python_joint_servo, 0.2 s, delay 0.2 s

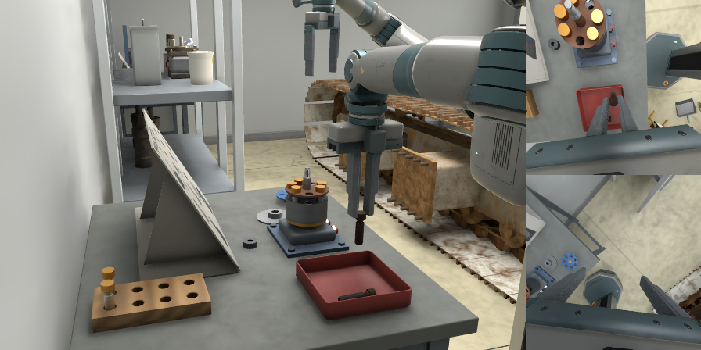R joints 145 69 -110 106 -62 114 -100, 441 -458 333, 0 0 -100, -64 -77 0, 128. L joints 111 43 -99 126 105 -85 6, 471 179 132, 1 0 -100, -97 -25 0, 21. Torso joints 640. Base. Camera 703 1032 470, -5 -95 -30, -100 6 -1
right.servo_j([2.523, 1.198, -1.920, 1.843, -1.088, 1.993, -1.752])
right.gripper.move(0.128)
left.servo_j([1.939, 0.749, -1.734, 2.207, 1.833, -1.485, 0.107])
left.gripper.move(0.021)
torso.move(0.640)
base.move(0.000, 0.000, 0.000)

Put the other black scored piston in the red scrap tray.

left.servo_j([1.922, 0.786, -1.742, 2.228, 1.816, -1.488, 0.046])
left.gripper.move(0.012)
